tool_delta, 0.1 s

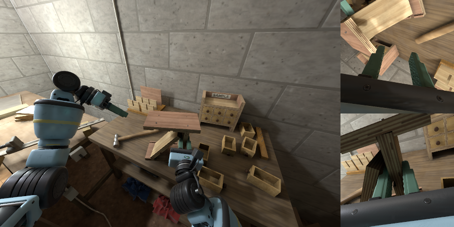R 59 357 334, 7 1 100, 99 11 -7, 18. L -204 281 404, 72 68 11, -56 48 68, 44. Base. Head -4 35. Camera 1331, 0 57 82, 100 0 0

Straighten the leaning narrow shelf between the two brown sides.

R499500500500500500482 L519496523515493488500 B500500500 E501500
